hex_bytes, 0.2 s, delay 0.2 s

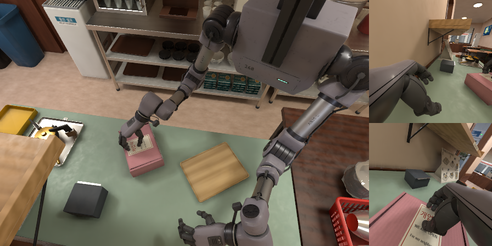R -230 792 408, -3 95 -30, -90 -15 -40, 32, tips 15 23 124, 23 70 126, 5 70 125, -13 71 122, -33 71 109. L 21 745 105, -45 72 52, 86 20 47, 56, tips 15 -11 125, 24 -82 126, 5 -82 125, -14 -82 122, -36 -83 109. Base. Camera 885, 0 83 56, 100 0 0

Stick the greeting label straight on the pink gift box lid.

80B8157EC8A07F7841A4F8057EA7FF7FC81180080081F80080380E7F3807819800800800800800800800694800800800800800800800800800800800800800800800800800800
